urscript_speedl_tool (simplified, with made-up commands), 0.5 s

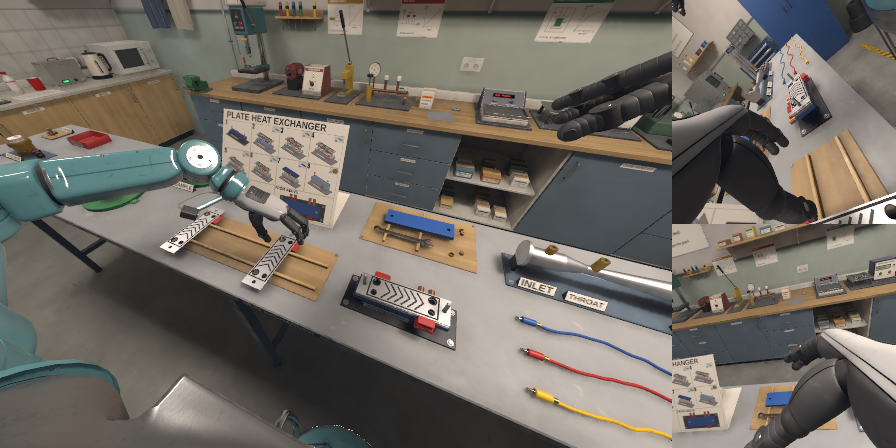R 235 79 237, -67 61 42, 59 9 81, 96, tips 15 -12 123, 21 106 124, 4 106 125. L -121 384 351, 19 98 0, -97 18 17, 70, tips 15 -4 124, 21 -89 125, 4 -89 125. Base. Head 22 44. Camera 498, 0 69 72, 100 0 0

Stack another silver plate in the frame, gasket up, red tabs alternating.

right: speedl(in_tool([0.000, 0.000, 0.000, 0.00, 0.00, 0.00]), a=5)
right: rq_move(0)
right: set_thumb([0.000, 0.000, 0.000])
right: set_index([0.000, 0.000, 0.000])
right: set_middle([0.000, 0.000, 0.000])
left: speedl(in_tool([-0.016, 0.097, 0.059, -0.29, 0.11, 0.43]), a=5)
left: rq_move(68)
left: set_thumb([0.000, 0.000, 0.000])
left: set_index([0.000, 0.000, 0.000])
left: set_middle([0.000, 0.000, 0.000])
set_base([0.000, 0.000, 0.000])
set_head([0.00, 0.00])
